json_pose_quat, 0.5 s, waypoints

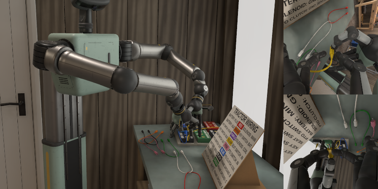R 444 301 149, 1 64 -77, -91 -32 -27, 5, tips 0 -14 129, 23 86 141, 0 9 131, -23 86 141. L 437 321 164, 8 -76 -65, -7 -66 75, 21, tips 0 20 145, 23 -103 129, 0 -19 146, -23 -98 133. Base. Camera 1089 -1051 606, -55 81 -19, 82 57 1
{"right": {"position": [0.444, 0.301, 0.149], "rotation": [0.290, -0.791, 0.508, 0.180], "gripper": 0.005, "thumb": [0.000, -0.014, 0.129], "index": [0.023, 0.086, 0.141], "middle": [0.000, 0.009, 0.131], "ring": [-0.023, 0.086, 0.141]}, "left": {"position": [0.437, 0.321, 0.164], "rotation": [0.415, 0.908, -0.016, 0.052], "gripper": 0.021, "thumb": [0.000, 0.020, 0.145], "index": [0.023, -0.103, 0.129], "middle": [0.000, -0.019, 0.146], "ring": [-0.023, -0.098, 0.133]}, "base": [0.000, 0.000, 0.000]}

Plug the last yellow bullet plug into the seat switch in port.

{"right": {"position": [0.443, 0.301, 0.149], "gripper": 0.000, "thumb": [0.000, -0.011, 0.127], "middle": [0.000, 0.005, 0.129]}, "left": {"position": [0.438, 0.320, 0.163], "rotation": [0.415, 0.908, -0.015, 0.053], "gripper": 0.014, "thumb": [0.000, 0.015, 0.145], "middle": [0.000, -0.014, 0.146], "ring": [-0.023, -0.103, 0.129]}}
